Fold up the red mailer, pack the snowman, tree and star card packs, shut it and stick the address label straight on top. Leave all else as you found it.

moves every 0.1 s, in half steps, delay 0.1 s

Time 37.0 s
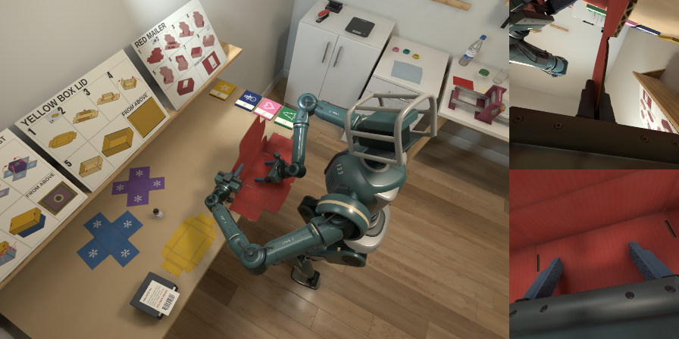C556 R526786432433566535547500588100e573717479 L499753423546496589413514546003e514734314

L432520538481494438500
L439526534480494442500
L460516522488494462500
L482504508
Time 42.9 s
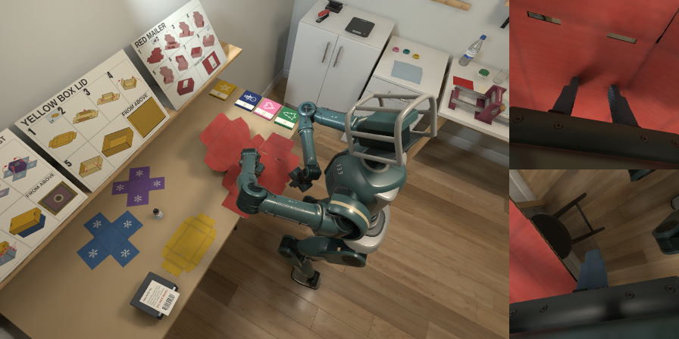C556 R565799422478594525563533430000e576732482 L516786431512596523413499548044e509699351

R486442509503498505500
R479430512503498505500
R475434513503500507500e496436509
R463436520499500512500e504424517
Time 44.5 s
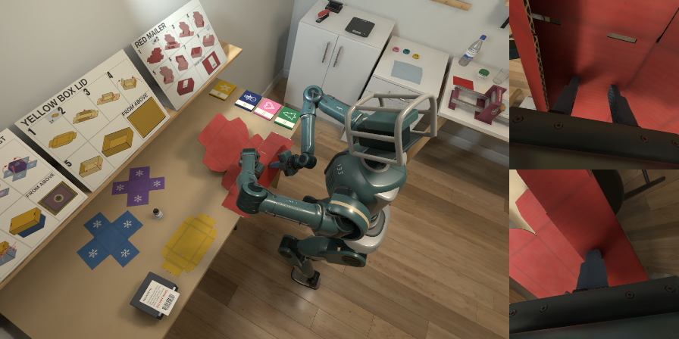C556 R540777436444577531546560435000e580712490 L515786432512596524412499548044e509699351

R558488470474498451500
R555504473472496451500
R555514482471494455500
R555514510459486470500
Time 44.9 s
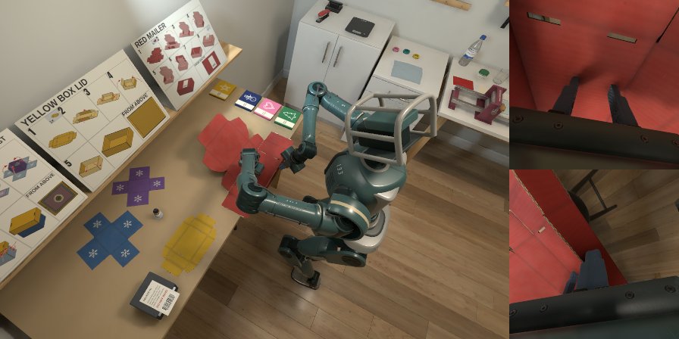C556 R552775430473595514563529427000e585713495 L515786432512596524412499548044e509699351

R553508537445478488500
R554504553440476501500
R551504555442478510500
R547506558446482521500
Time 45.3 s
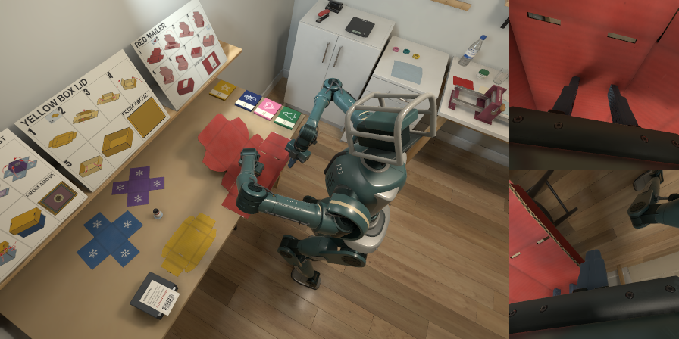C556 R563776438480595474574497433000e622721515 L515786432512596524412499548044e509699351

R541510563452488532500
R536510559459496538500
R527510551467500536500
R523508544475500531500
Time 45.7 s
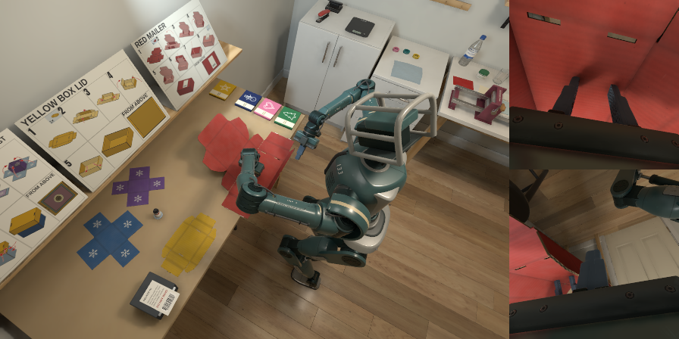C556 R572778450462574444579494439000e660721514 L515786432512596524412499548044e509699351

R518506537479500528500
R509504523488500516500
R502502509
hold
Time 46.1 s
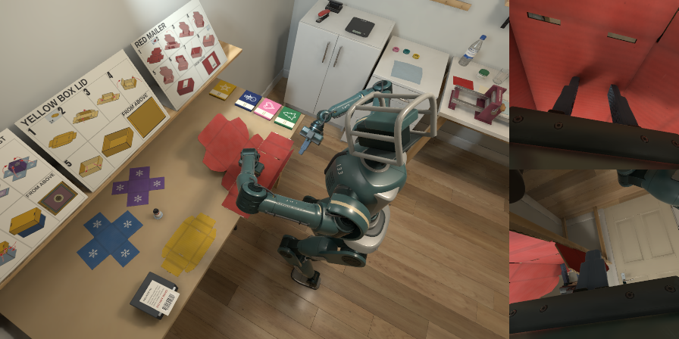C556 R575779456451560437579500439000e668719511 L515786432512596524412499548044e509699351

hold
R474514508500496500500
R447522519502494498500
R435508526505494497500
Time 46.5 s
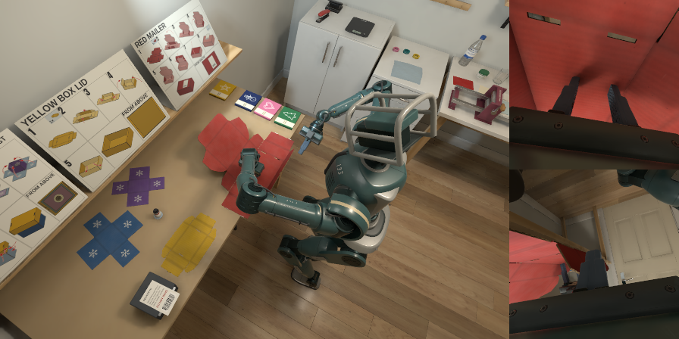C556 R573780457452560436580500440000e666720512 L515786432512596524412499548044e509699351

R436486529507496495500
R432478520512496492500
R427478504514494491500e413498513
R433482479514490491500e410496510
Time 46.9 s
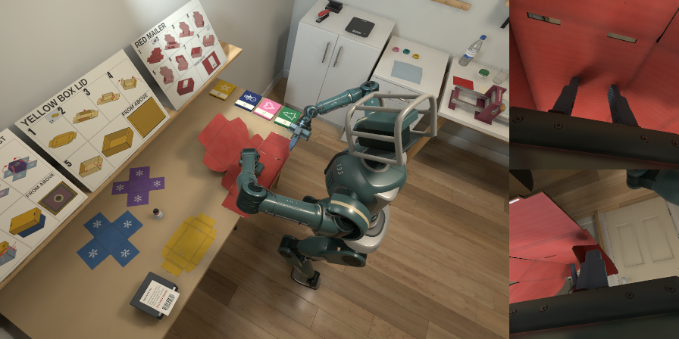C556 R558779462458566438583500444000e647724516 L515786432512596524412499548044e509699351

R446486459512488492500
R464492441505484497500
R483498431500480502500
R504508427495476503500
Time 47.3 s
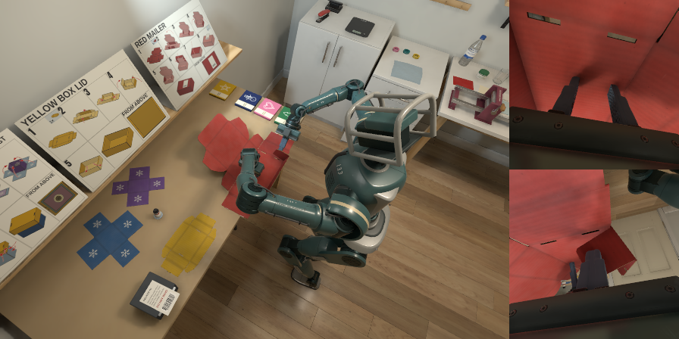C556 R548776454467572439587500452000e634724516 L515786432512596524412499548044e509699351

R517514434493478503500
R518516455493484503500
R514512474496492501500
R507508487
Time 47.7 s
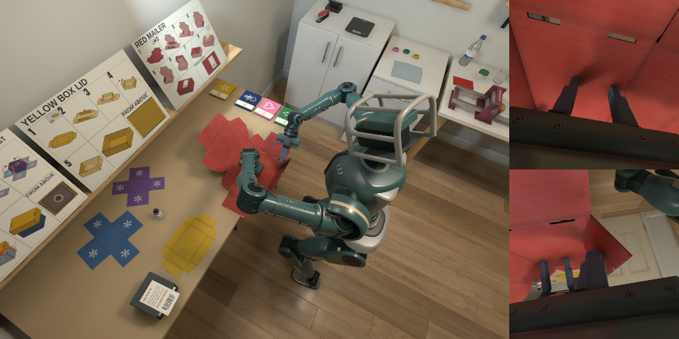C556 R551778441475569432594500466000e628728515 L515786432512596524412499548044e509699351

R502504500500502500500
R486490536504512499500
R474480572507522497500
R487486593505528497500
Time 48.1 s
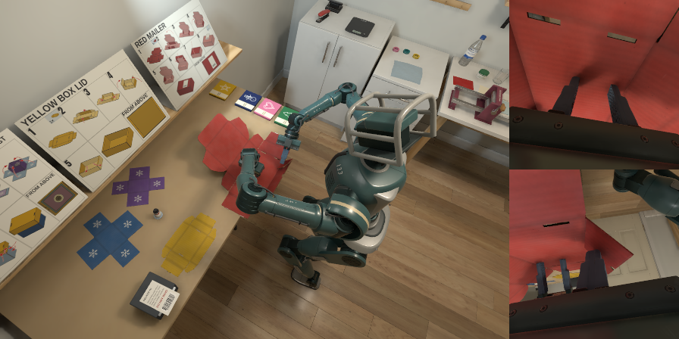C556 R550778442473569433593500463000e629728515 L515786432512596524412499548044e509699351

R511496599502528498500
R523490599500514500500
R517476596500496500500e541482501
R490476592502486498500e496488501
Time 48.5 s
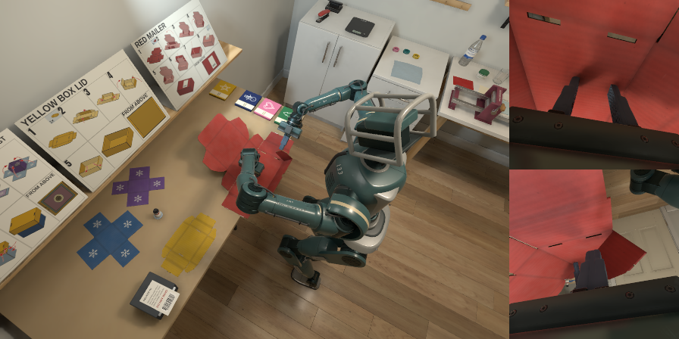C556 R551775463463571440585500448000e641724517 L515786432512596524412499548044e509699351

R458484585505482497500e451496501
R429500568505482497500e413506497
R412510556504482499500e394512489
R405516548504484499500e380512479
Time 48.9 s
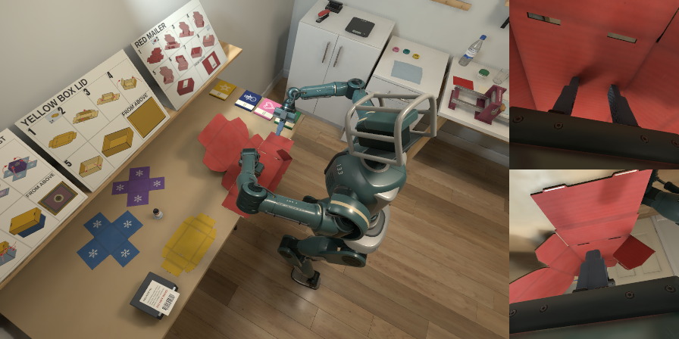C556 R544772481471573438591500458000e633723516 L515786432512596524412499548044e509699351

R404520544505486497500
R409524533505486497500
R415532522502488498500
R436546494502492500500
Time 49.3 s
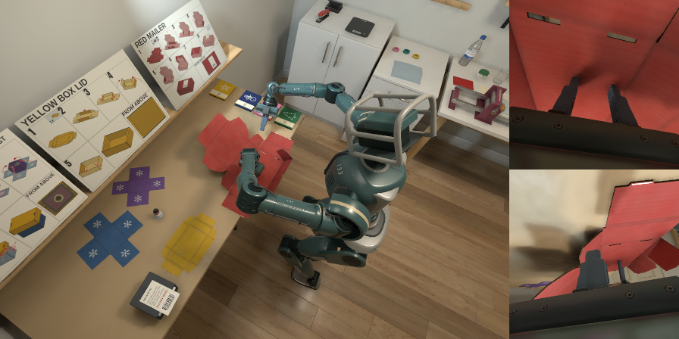C556 R525776490480575437595500469000e608726510 L515786432512596524412499548044e509699351

R463560465
R501536461504504499500
R533496471504510499500
R551468475502514500500
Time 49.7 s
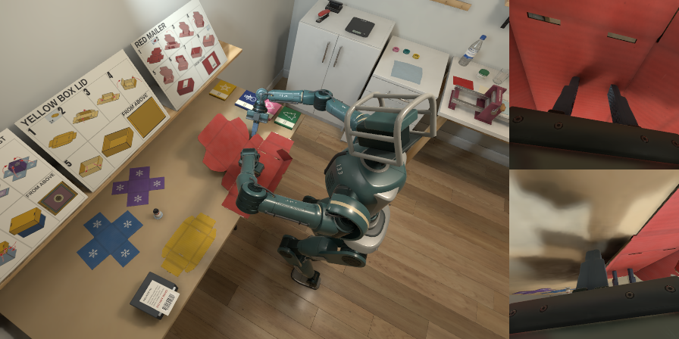C556 R517785486482576437596500472000e598730504 L515786432512596524412499548044e509699351

R555466465502516500500
R543470454502520498500
R531472445500524498500
R510476437498528500500e532480511
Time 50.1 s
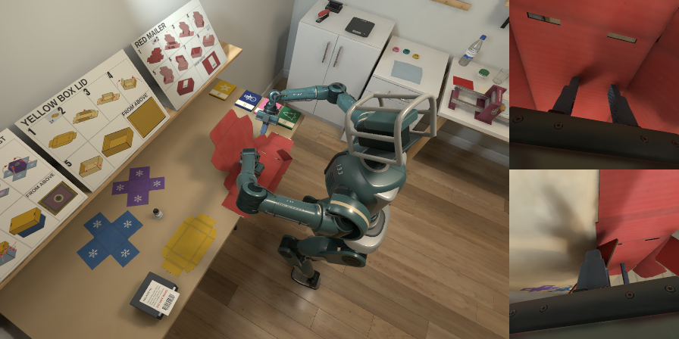C556 R527778479474577442592501460000e615726512 L515786432512596524412499548044e509699351

R490482434496532501500e511482505
R466494439493538505500e496486501
R452508450490542506500e482498496
R442520465490546510500
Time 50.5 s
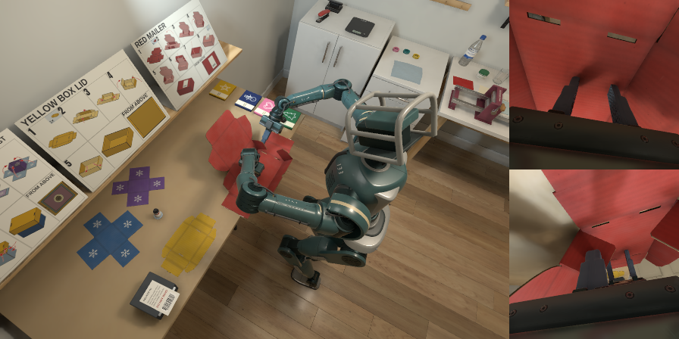C556 R525775464457574449577500436000e618722514 L515786432512596524412499548044e509699351

R440528476489546514500
R454526486489532512500
R472518496492516506500
R487512501
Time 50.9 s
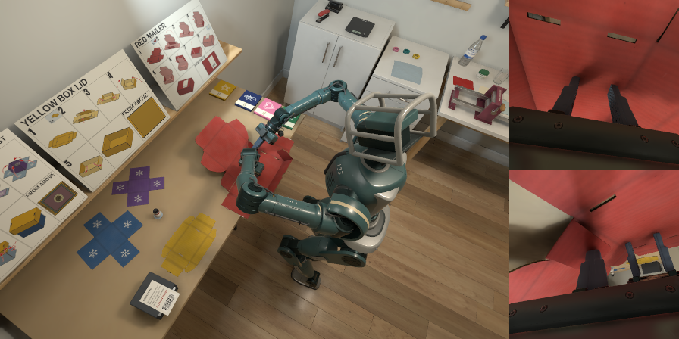C556 R515779459440567457558500419000e614724512 L515786432512596524412499548044e509699351

R495508503
R517492506505488495500
R542472512511470488500
R557468521511458486500
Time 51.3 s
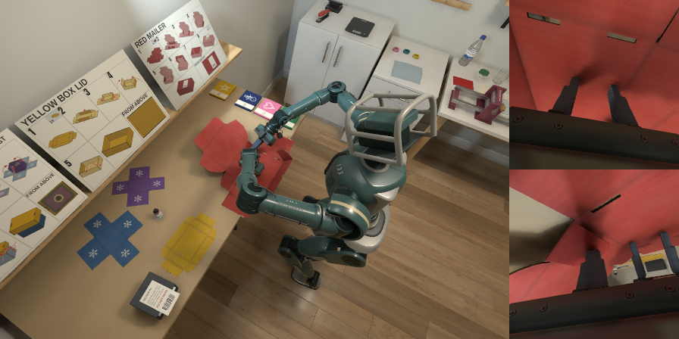C556 R516778460442569456561500421000e615723513 L515786432512596524412499548044e509699351

R559478532511454488500
R551492546508456492500
R541502556506456493500
R525504545503470497500
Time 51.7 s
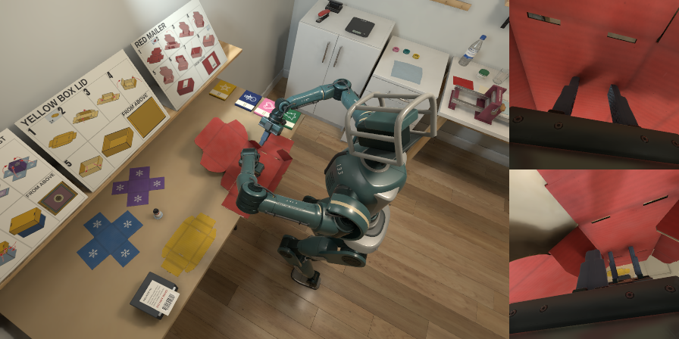C556 R526774466460575448580501440000e619722514 L515786432512596524412499548044e509699351

R508502518500486498500
R502502502
hold
hold
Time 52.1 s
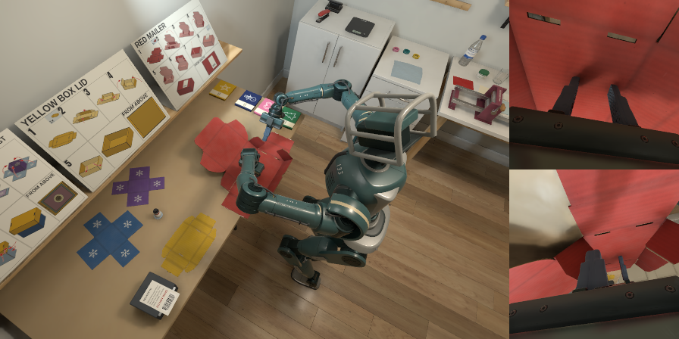C556 R530775472469577444588500452000e619723514 L515786432512596524412499548044e509699351

hold
hold
R500502502
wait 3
R534486520496508507540
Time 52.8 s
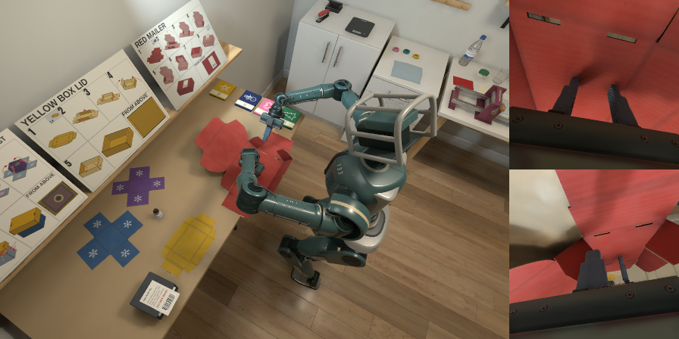C556 R530775472469577444588500452000e619723514 L515786432512596524412499548044e509699351

R571472539495514515540
R594482538492518519540
R598504520492516519540
R600524504492516519534
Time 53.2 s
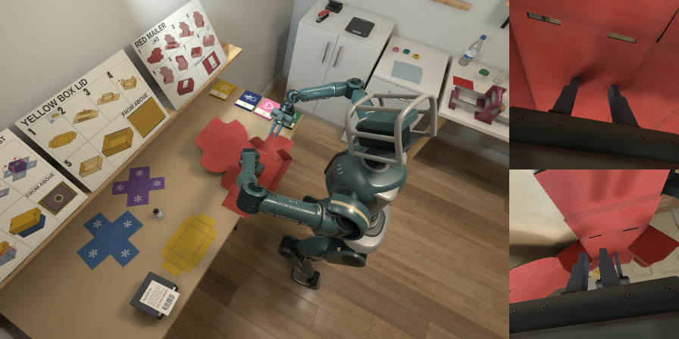C556 R542771478458572444583506444022e638722517 L515786432512596524412499548044e509699351

R600536494492516519500
R599542489490516516500
R597544487490516516500
R595544487490514518500
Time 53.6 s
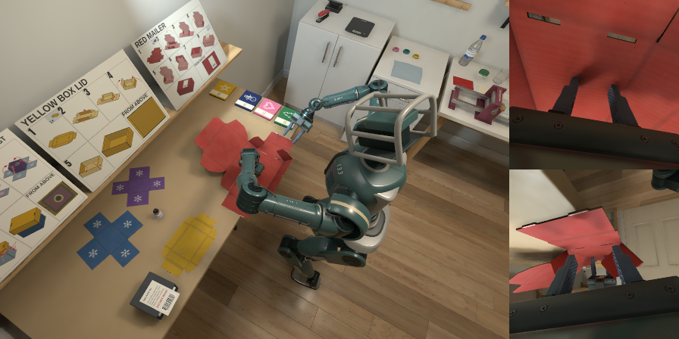C556 R564777477442562447574513434056e666720512 L515786432512596524412499548044e509699351

R590546490492514519500e569472464 Le498508502
R563558494495510513500e533494481
R528568496498506510500
R494568499499504504500
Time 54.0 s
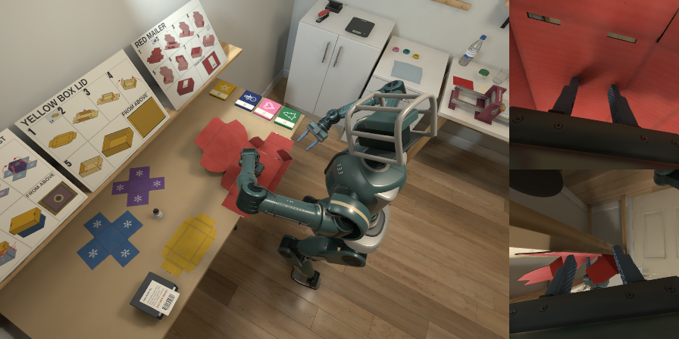C556 R582789475429551451564518425056e678716506 L515786432512596524412499548044e509700351

R467552499
R449530499
R445506498502498500500
R466470505510490502500
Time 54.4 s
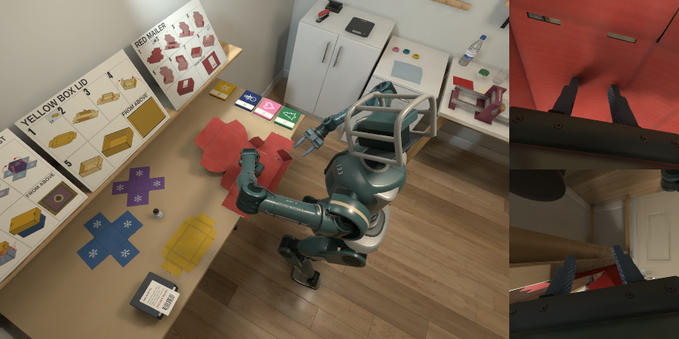C556 R577799474428550452563518425056e670720511 L515786432512596524412499548044e509700351

R491440512521480505500
R497426512529472507500
R491422504533466509500
R479424493535464510500
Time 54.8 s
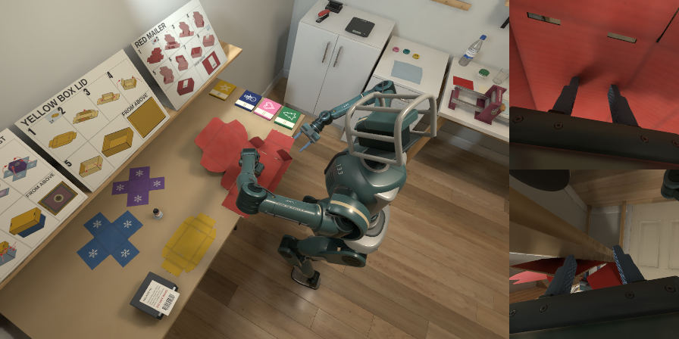C556 R572788476432554449571530437056e672718510 L515786432512596524412499548044e509700351

R467430482536462512500
R461444475536462512500
R459460470536462512500
R463474471539462511500e441490524
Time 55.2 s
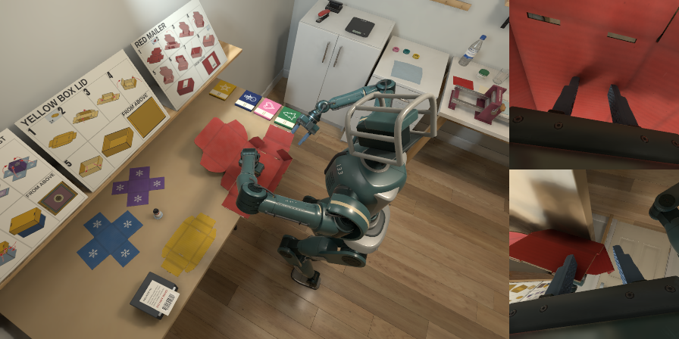C556 R567773473442562447581549469056e669717511 L515786432512596524412499548044e509700351

R465482474539462511500e436486522
R464488476539460509500e431484517
R464494478538460506500e425482514
R469496481528470502500e436488512
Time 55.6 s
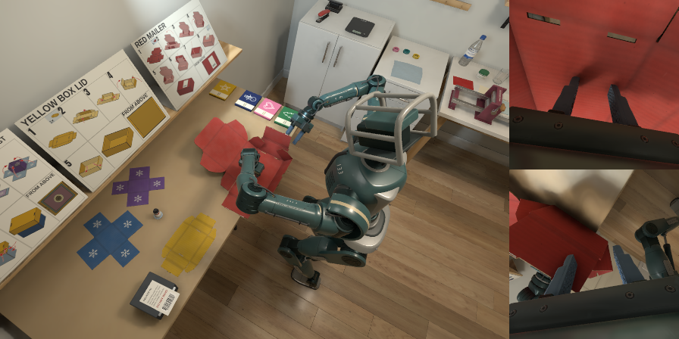C556 R558768466453574451579559513056e652713516 L515786432512596524412499548044e509699351

R480498487516482502500e458492505 Le499508504
R502502500496504499500
R521506515478524497500
R532510522466536495500
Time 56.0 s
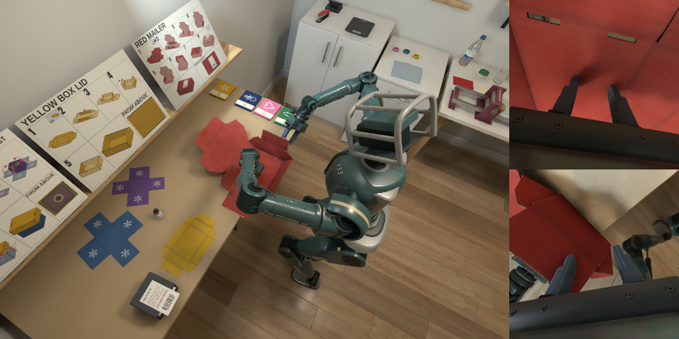C556 R556768465457577454577558525056e648713517 L515786432512596524412499548044e509699351

R532512523462538494500
R530512521461536491500
R528516521461536489500
R533528526464536488500
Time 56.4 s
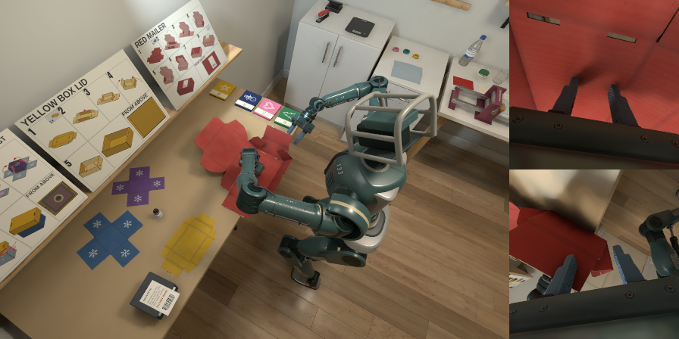C556 R562770469447567448582556488056e662716514 L515786432512596524412499548044e509699351

R538542533468536489500
R529534527477526493500
R511516513
hold
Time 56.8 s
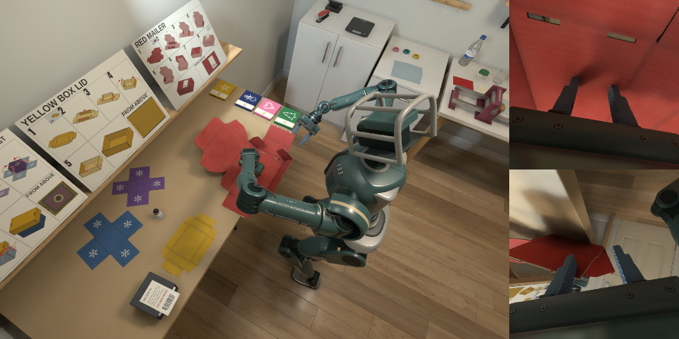C556 R570777475438558448578543456056e673717510 L515786432512596524412499548044e509699351

hold
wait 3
R498500500
hold
hold
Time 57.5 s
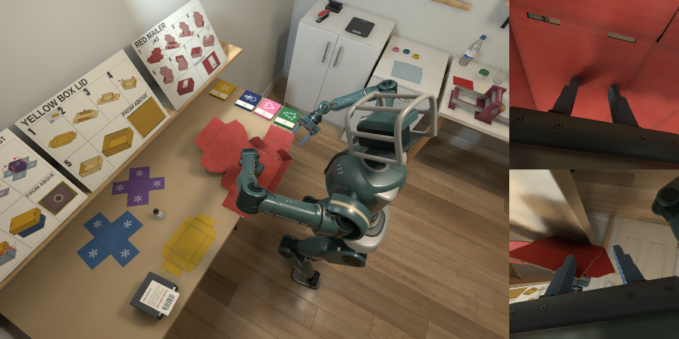C556 R570777475438559448579543456056e672717510 L515786432512596524412499548044e509699351

R541492493500500498489 L505518495498500500460
R569480485504502493500 L505518495498500500460
R535460471508504483500 L505518495498500500460
R475444457510504474500 L498518498498500498466
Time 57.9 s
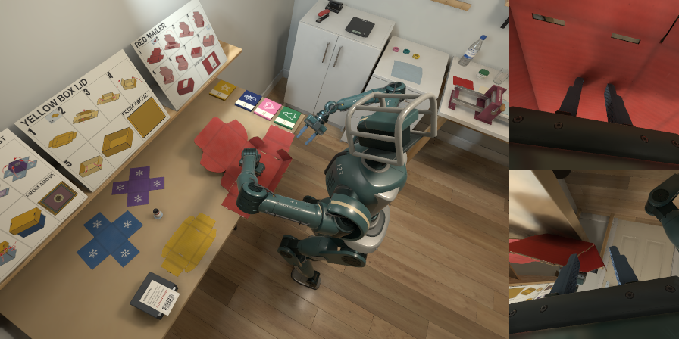C556 R579773473440562449580542456045e680716505 L516786431512597523412499548029e509699351

R437440451513504468500
R427444451515506469500
R417462449517508469500
R411484449515508469500 L500514498
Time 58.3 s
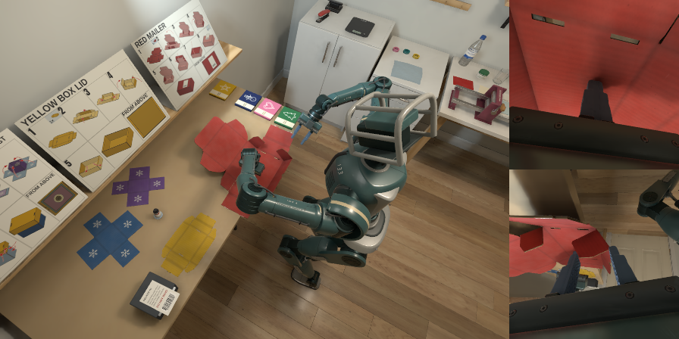C556 R564761461456580459587526457045e655715516 L516786431512597523412499548000e509699351

R407500446513508468500 L494482488
R407510446513508470500 L483446476500500498500
R408516444515506471500 L467426454509502496500
R412520445515504471500 L454434430514506491500e499490393
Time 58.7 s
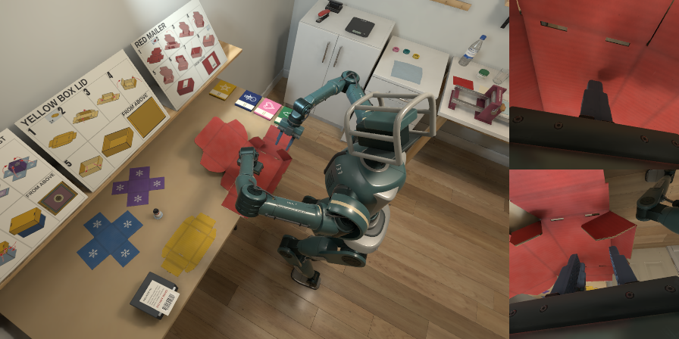C556 R546762451472591468589512455045e625712516 L513779428513596524412500548000e509697347

R424542454512504476500 L445446416517510487500
R442568466510504482500e407510448 L442454413518512486500
R467592482 L431466425520512484500
R485598493500500498500 L419478441520512484500
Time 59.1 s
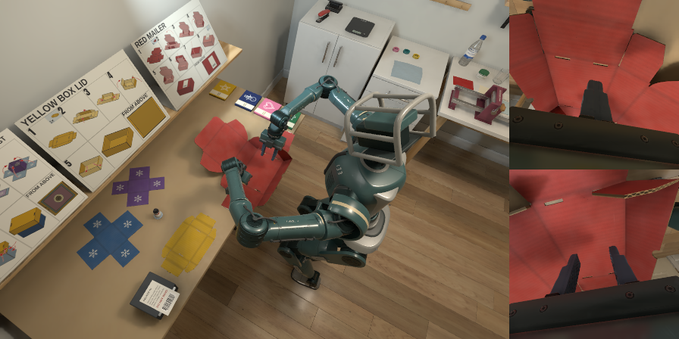C556 R532773443488597477588500453045e597711504 L501767411523591535416501554000e510698324

R498578500498500500500 L409494467520512486500
R502548502 L406510491517512487500
R500528500 L410520507515510487500e482540564
R502524500 L417522512515508489500e482540578
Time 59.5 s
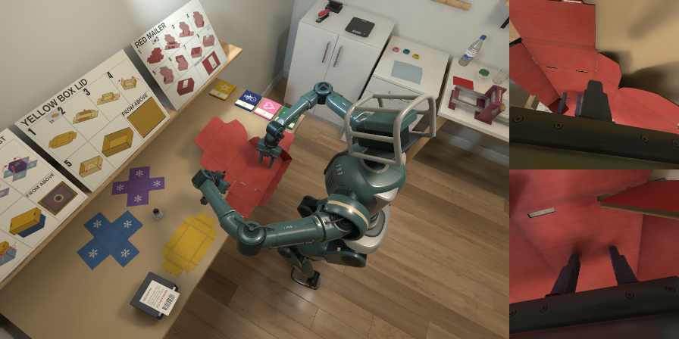C556 R531787442488597477588499453045e593719502 L482767405536582545421501561000e509708320

R500520500 L440534521512506492500e489540577
L474558535509504496500
L496558538505502497500
L501532521
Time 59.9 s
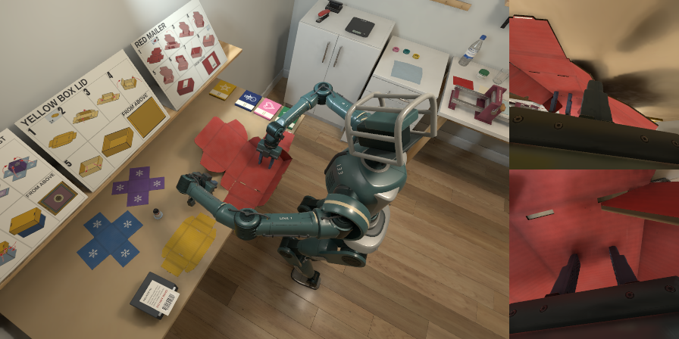C556 R531787442488596477588500453045e593719502 L472776411542576550424500565000e507719338

hold
hold
L498502502
L503516513
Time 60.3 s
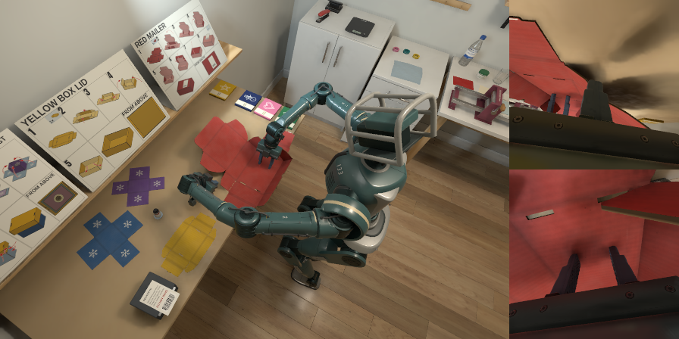C556 R531787442488597477588500453045e593719502 L472777411542576550424500565000e507719339

L513542532500498500500
L525540526500496500500
L537508500500492502500
L548476480500486502500
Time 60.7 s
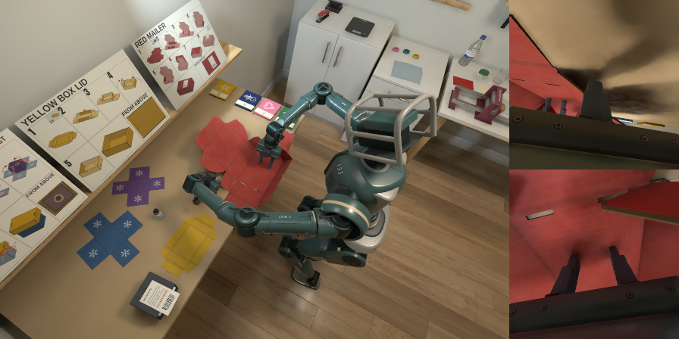C556 R531787442488596477588500453045e593719502 L476783416541576551422500563000e507722340

L559468474498484502500
L563468483498482500500
L566470498500480500500
L564472518500476500500e511466461
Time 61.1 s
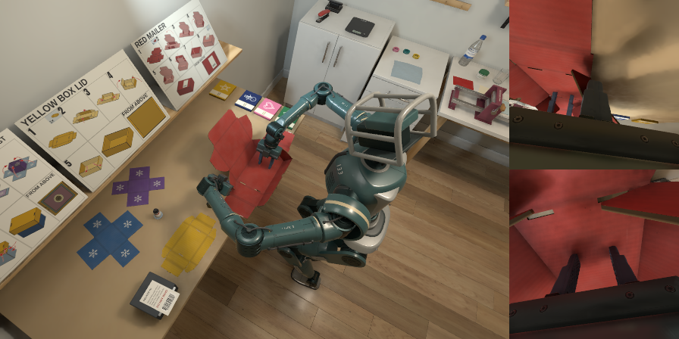C556 R531787442488597477588500453045e593719502 L489776411533577555415499552000e509715322

L555478539500470498500e505466489
L538488558505464497500e500468508
L521502570509458496500
L504516573513454495500
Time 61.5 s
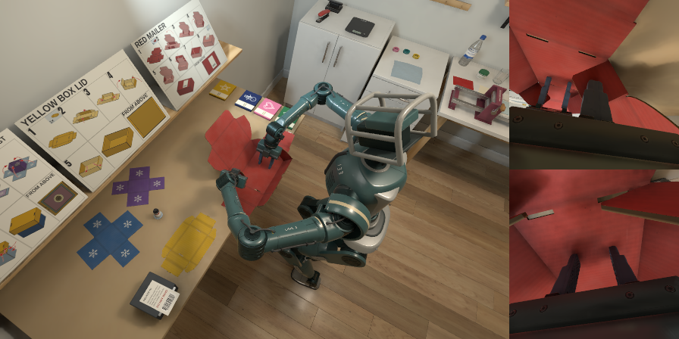C556 R531787442488597477588500453045e593719502 L499773420519575563405499530000e510707317

L491528570517454496500
L484530554517462498500
L487522532513478499500
L489514514506490499500
